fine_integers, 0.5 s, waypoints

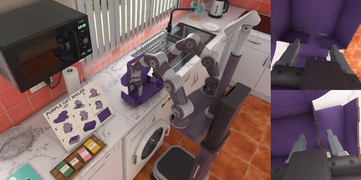R 489 -91 993, 34 1 -94, -1 -100 -1, 53. L 486 131 1003, -6 0 -100, -100 2 6, 77. Base. Camera -305 1007 2137, 49 -54 -69, -72 -69 2
48854,-9095,99342,-30867,139,-5464,5337,48647,13055,100292,21668,-22192,-648,7720,0,0,0

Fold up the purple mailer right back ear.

48821,-14808,104130,-29302,762,-2908,7178,49184,13143,99119,21732,-22234,-528,6013,7,5,1
